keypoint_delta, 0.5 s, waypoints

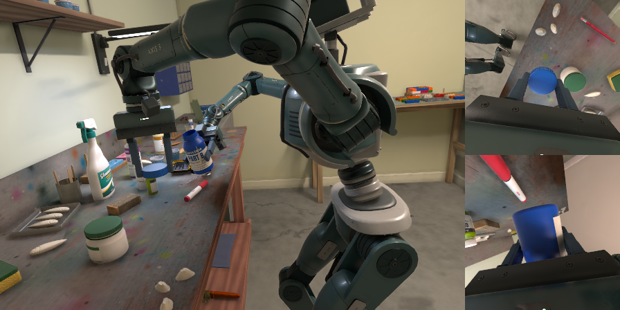R -139 269 878, -25 47 -85, 93 -14 -35, 65. L -179 189 572, 0 100 -1, -98 0 -22, 51. Base. Camera 392, -3 29 96, 100 10 0

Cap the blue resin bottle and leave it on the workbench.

R486526381480470500469483494 L500500499504500502496500499 B500500500
